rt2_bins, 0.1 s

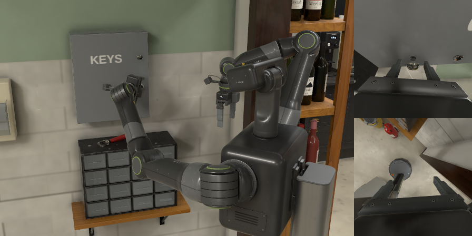R 310 -322 1389, 0 0 -100, 0 -100 0, 110. L 660 -242 1494, 27 -95 -13, -18 -19 96, 60. Camera -298 1191 1962, 45 -83 -33, -88 -48 0

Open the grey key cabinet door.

0 128 128 128 128 128 128 0 128 128 128 128 128 128 209
